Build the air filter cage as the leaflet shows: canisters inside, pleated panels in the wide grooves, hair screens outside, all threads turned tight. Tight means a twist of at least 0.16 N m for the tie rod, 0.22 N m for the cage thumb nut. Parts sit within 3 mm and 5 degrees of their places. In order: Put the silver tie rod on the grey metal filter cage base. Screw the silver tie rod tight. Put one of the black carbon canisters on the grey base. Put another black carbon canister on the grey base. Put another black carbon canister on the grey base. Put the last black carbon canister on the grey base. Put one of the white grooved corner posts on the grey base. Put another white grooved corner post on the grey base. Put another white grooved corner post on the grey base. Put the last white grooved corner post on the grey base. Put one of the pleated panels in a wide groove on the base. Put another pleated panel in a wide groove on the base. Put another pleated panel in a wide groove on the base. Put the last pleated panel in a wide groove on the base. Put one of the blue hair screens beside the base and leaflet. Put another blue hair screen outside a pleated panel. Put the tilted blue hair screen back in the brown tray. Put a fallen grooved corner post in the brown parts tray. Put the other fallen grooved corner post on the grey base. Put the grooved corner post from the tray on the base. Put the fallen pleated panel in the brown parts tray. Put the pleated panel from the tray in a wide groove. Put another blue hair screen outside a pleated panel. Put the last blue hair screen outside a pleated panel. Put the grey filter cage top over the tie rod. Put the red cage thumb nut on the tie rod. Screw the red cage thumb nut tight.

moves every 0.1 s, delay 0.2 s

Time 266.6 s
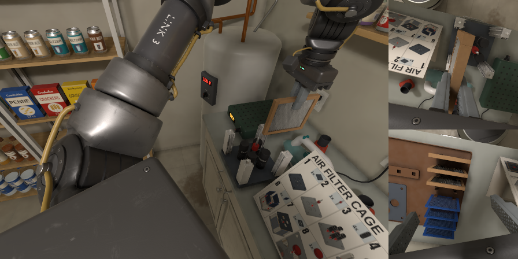C543 R617589193500600500441500581110e616513133 L572577356500600500478500598011e509498348 E554543

R500500498 L501500499
hold
hold
hold
L500500500500501500500
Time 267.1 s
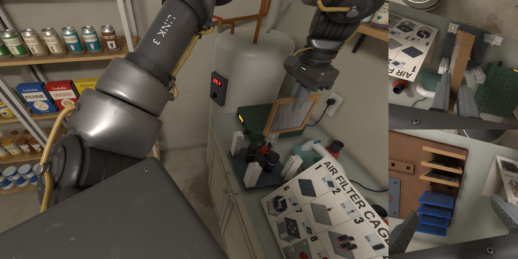C543 R617589193500600500441500581110e615514132 L573577356500600500478500598011e511498348 E554543

hold
hold
hold
L503512498500501500500
L506527496500502500500
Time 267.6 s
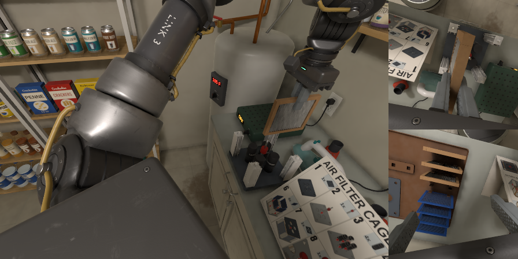C543 R617589193500600500441500581110e615514132 L573577356500600500479500598011e511498348 E554543

L510544494500502500500
L512555493
L509560494500501499500e515533511
L504556497e511530510
L500542499e507525509
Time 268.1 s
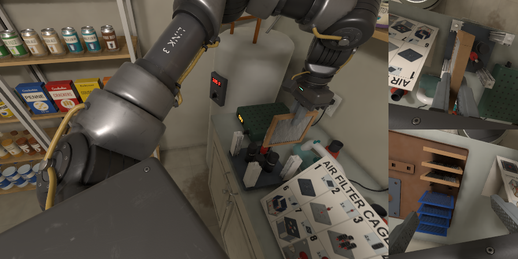C543 R617589193500600500441500581110e615514132 L577596353499600500481500598011e517511352 E554543

L499527499e505521508
L499513499e502512505
Le501505502
hold
hold
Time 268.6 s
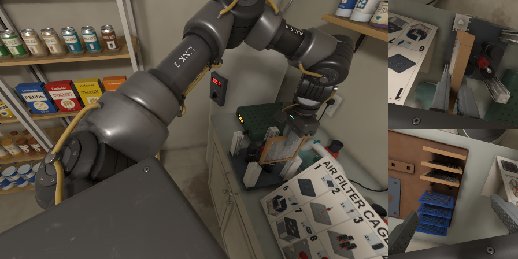C543 R617589193500600500441500581110e615514132 L578612352500600500482500598011e520520356 E554543

hold
L499500501
L499501502
L500503501
L500504500
L500505500
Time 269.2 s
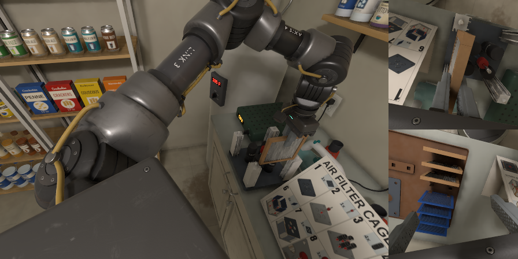C543 R617589193500600500441500581110e615514132 L578613353501600500482500598011e519520356 E554543

L500505500
L500505500
L499504500
hold
L500500500
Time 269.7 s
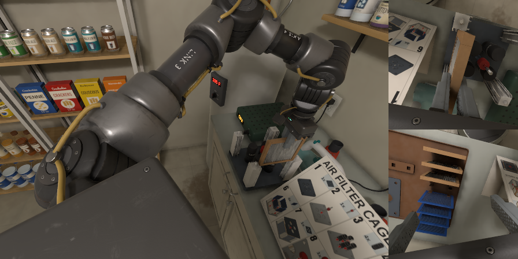C543 R617589193500600500441500581110e615514132 L578615353500600500482500598011e520522356 E554543

hold
hold
L500511500
L500524500
L499535500
L500538500
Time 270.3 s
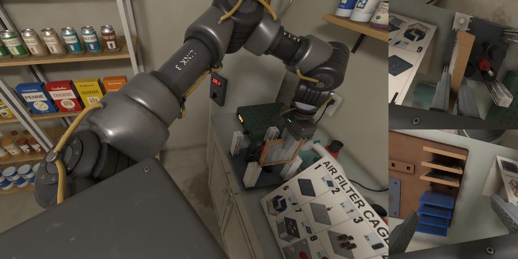C543 R617589193500600500441500581110e615514132 L578618353500600500482500598011e521525357 E554543

L500540500e506533505
L500539500
L499537500500500500500
L500531500
L500522500
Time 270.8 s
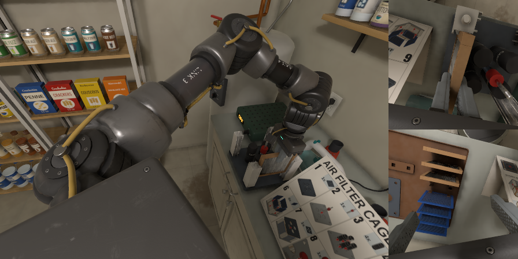C543 R617589193500600500441500581110e615513132 L578638353500600500481500598011e524540359 E554543

L500512500
hold
L499501499
hold
L500500500
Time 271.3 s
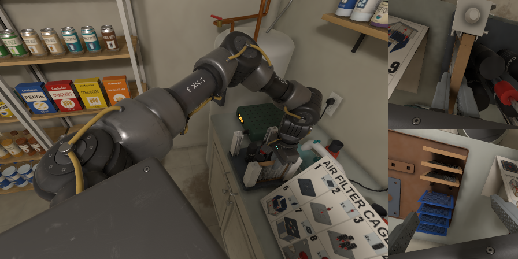C543 R617589193500600500441500581110e615514132 L578646353500600500482500598011e525544359 E554543

hold
L500500500500500500515
hold
hold
hold
hold
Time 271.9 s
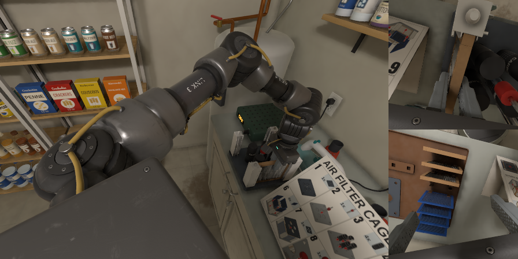C543 R617589193500600500441500581110e615514132 L578646353500600500482500598026e525544359 E554543

hold
L500494500
L500484500
L500469500
L499456500500501500500e493467499
L500446497500504500514
L501443492500509500500
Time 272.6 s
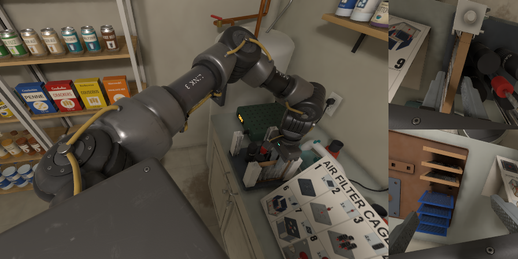C543 R617589193500600500441500581110e615513132 L578637353500600500482500598026e523536359 E554543

L502445483500514501500
L504448474500517501500
L506456463500519501500
L507465454500520501500e510471477
L508477449500519501500e514478475
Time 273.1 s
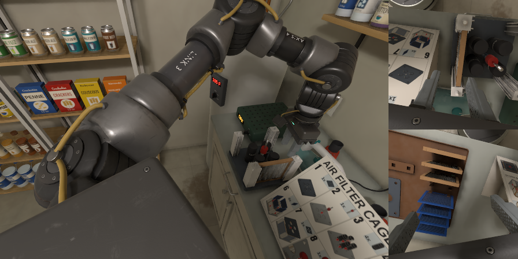C543 R617589193500600500441500581110e615514132 L579610345500600500503500600040e522518353 E554543

L508486448500519500500e516485476
L507494455499516500500e515492480
L505498468499513500500
L503500482500508501500
L501500493
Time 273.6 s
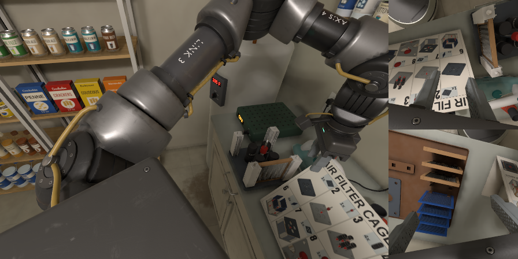C543 R617589193500600500441500581110e615514132 L583601321500600500534500594040e528511343 E554543

hold
hold
hold
hold
hold
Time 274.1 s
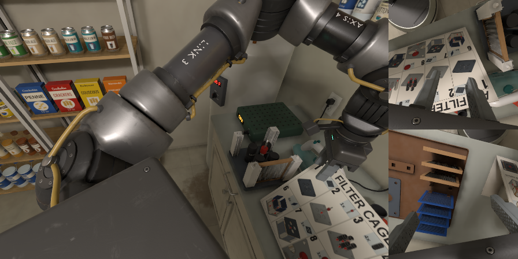C543 R617589193500600500441500581110e615514132 L583601317499600501539500592040e530511341 E554543

L499500500
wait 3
B500500498
B500500492
B500500482
B500500472
R500500498 L501500498 B500500463
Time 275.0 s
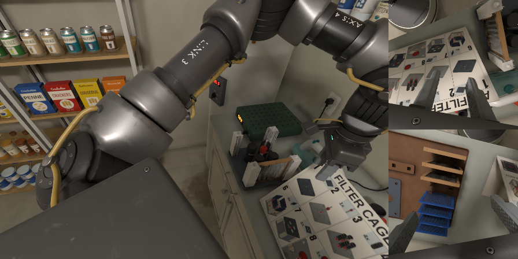C543 R617589193500600500441500581110e614514131 L583601317499600500539500592040e531511340 E554543

B500500454
R500500498 B500500447
B500500440
R499500499 L500499499 B500500434
R499500499 B500500429
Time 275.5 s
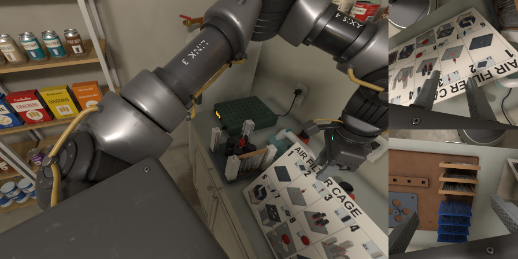C543 R617589193500600500441500581110e613514129 L583601317499600500539500592040e533511340 E554543

B500500425
L500500499 B500500422
B500500420
B500500420
B500500419
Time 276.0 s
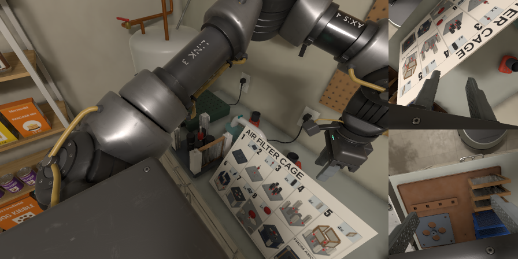C543 R617590192500600500441500581110e612514128 L583601317499600501539500592040e533511339 E554543

B500500421
B500500423
B500500428
B500500433
B500500438
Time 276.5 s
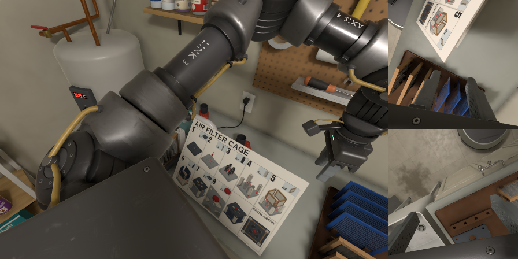C543 R617590192500600500441500581110e612514129 L583601317499600501539500592040e533511340 E554543

B500500445
B500500453
L499500501 B500500461
B500500469
L499500502 B500500479
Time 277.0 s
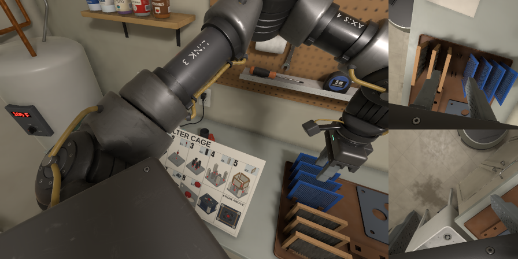C543 R617590192500600500441500581110e614514130 L583601317499600501539500592040e532511340 E554543

R500499502 B500500489
R500499503 L498500502
hold
hold
hold
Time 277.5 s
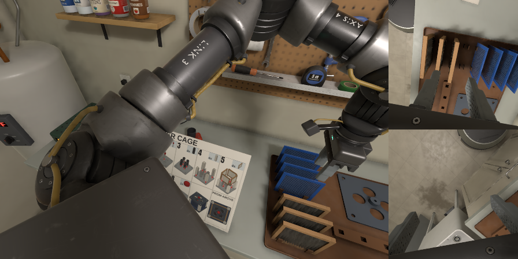C543 R617589193500600500441500581110e615514132 L583601318499600501539500592040e530511341 E554543

hold
L499510500
L497522502500499500500
L495537505500498500500
L495546507499498499500
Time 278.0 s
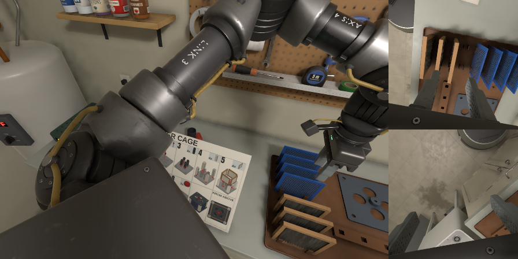C543 R617589193500600500441500581110e615514133 L583604318499600501539500592040e530513343 E554543

L495550506499498499500e506532511
L496548504
L497537501
L498525500
L500512500
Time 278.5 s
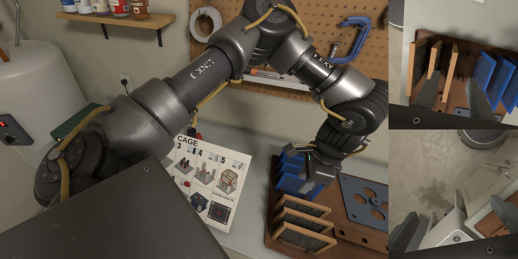C543 R617589193500600500441500581110e615514132 L581626320500600500536500593040e533529347 E554543

hold
hold
hold
hold
hold
L500499499
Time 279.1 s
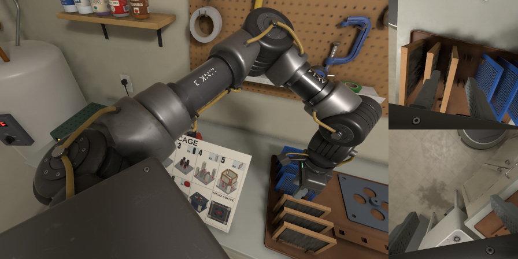C543 R617589193500600500441500581110e615514132 L580631320500600500536500593040e534531347 E554543

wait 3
L506506498500500500490
L514514495
L523522492500499500500
L528528490
L523532492
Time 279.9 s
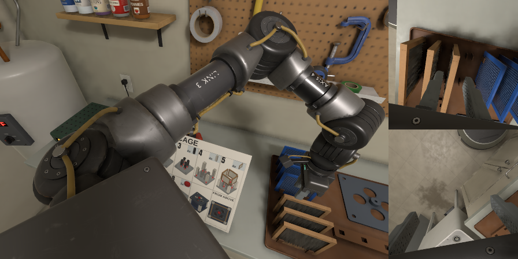C543 R617589193500600500441500581110e615514132 L584634319500600500536500593030e539535344 E554543

L513533495e515523484
L505527498e509518490
L500518500
L499509501
hold
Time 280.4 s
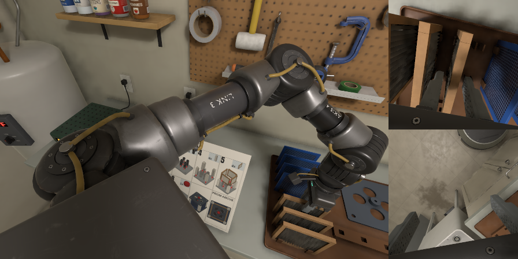C543 R617589193500600500441500581110e615514132 L592649316500600500535500594030e545546337 E554543

hold
L500499499501500500470
hold
hold
hold
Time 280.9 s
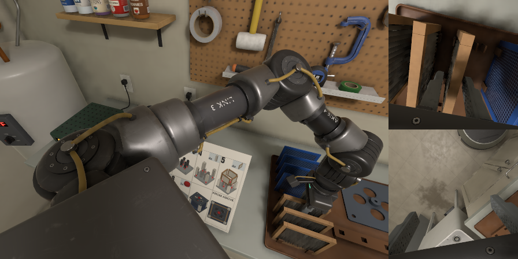C543 R617589193500600500441500581110e615514132 L592651316500600500535500594030e545547337 E554543

hold
hold
hold
hold
L500489500
L500476500
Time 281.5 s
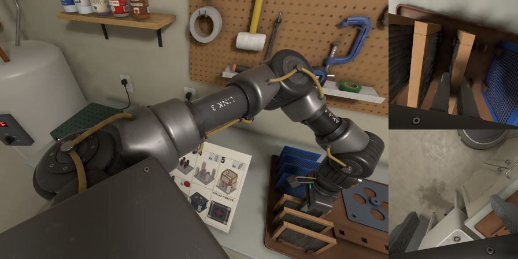C543 R617589193500600500441500581110e615514132 L592651316500600501535499594011e545547337 E554543

L500459501
L499449500
L499441500e490458500
L499439500e489457498
L500440500e488457495
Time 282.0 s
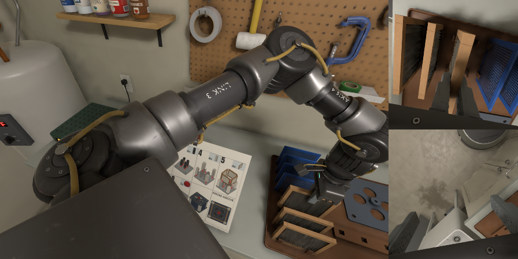C543 R617589193500600500441500581110e615514132 L592630316501600501535499594011e542532338 E554543

L500440500499501501500
L499440503500507501500
L497439507500515500500
L494443516500524500500
L490447525500530500500
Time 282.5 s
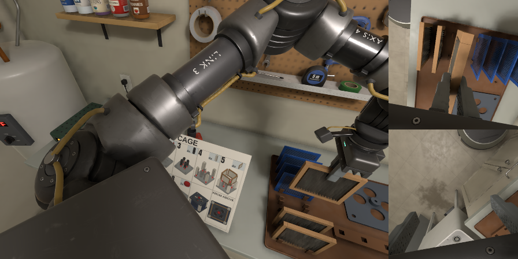C543 R617589193500600500441500581110e615514132 L592599317500600501545499590011e534511336 E554543

L485456535500532500500e473466500
L482465544500533500500
L480477551500533501500
L479486554500533501500e477493516
L479494554500533500500e480499518
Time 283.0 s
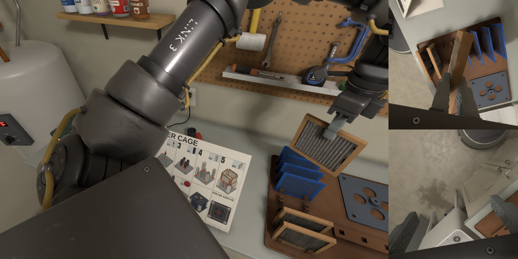C543 R617589193500600500441500581110e615514132 L584578336500600500585500552011e521496337 E554543

L481498550500532500500e483504518
L485500539500526500500e489504513
L489500525501519500500
L494500512501510500500
hold
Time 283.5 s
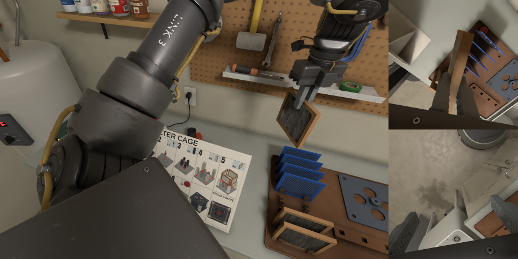C543 R617589193500600500441500581110e615514132 L576577357500600499600500506011e513497344 E554543

hold
hold
hold
L500500501
hold
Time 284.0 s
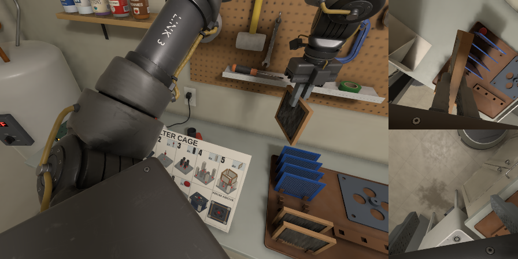C543 R617589193500600500441500581110e615514132 L575577358500600500600500504011e513497345 E554543

B500500504
B500500511
B500500520
B500500529
R499499503 L498500502 B500500537
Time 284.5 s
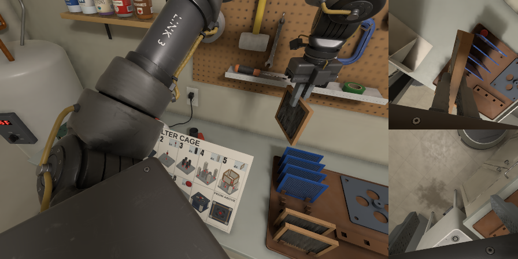C543 R617590193500600500441500581110e615514133 L575577359500600500600500504011e513497345 E554543

B500500545
L498500501 B500500551
B500500556
R500500500 L499499500 B500500563
B500500568
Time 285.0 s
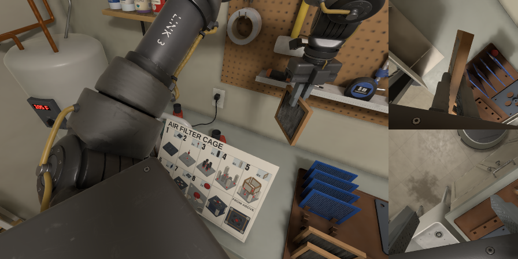C543 R617589193500600500441500581110e615513132 L575577359500600500600500504011e513497345 E554543

L499500501 B500500572
B500500575
B500500579
L499499500 B500500582
B500500583
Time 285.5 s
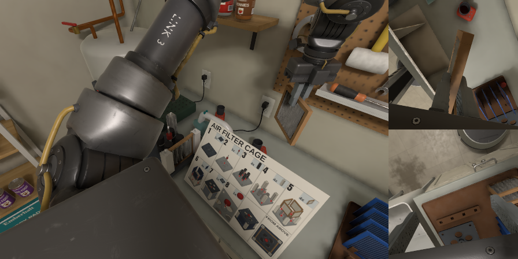C543 R617589193500600500441500581110e615513132 L575577359500600500600500504011e512497345 E554543

B500500582
B500500581
B500500580
B500500577
B500500574
